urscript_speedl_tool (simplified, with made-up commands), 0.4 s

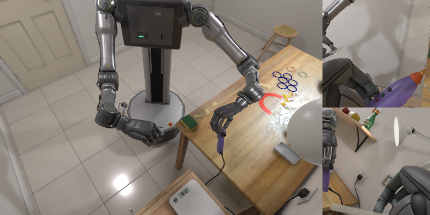R -15 762 401, 50 85 -19, 82 -53 -23, 0, tips 20 42 127, 22 64 129, 8 54 74, -12 52 67, -24 45 64. L 310 866 529, -9 87 -49, 99 11 1, 25, tips 20 -34 148, 26 -77 149, 5 -77 149, -15 -76 144, -32 -73 130. Camera 1052, 0 79 61, 100 0 0

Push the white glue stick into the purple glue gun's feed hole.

right: speedl(in_tool([0.000, 0.000, 0.000, 0.00, 0.00, 0.00]), a=5)
right: rq_move(255)
right: set_thumb([0.000, 0.000, 0.000])
right: set_index([0.000, 0.000, 0.000])
right: set_middle([0.000, 0.000, 0.000])
right: set_ring([0.000, 0.000, 0.000])
right: set_little([0.000, 0.000, 0.000])
left: speedl(in_tool([0.005, -0.208, 0.005, 0.20, 0.01, 0.41]), a=5)
left: rq_move(233)
left: set_thumb([-0.003, 0.000, 0.000])
left: set_index([0.000, 0.000, 0.000])
left: set_middle([0.000, 0.000, 0.000])
left: set_ring([0.001, 0.002, 0.000])
left: set_little([0.000, 0.000, 0.000])
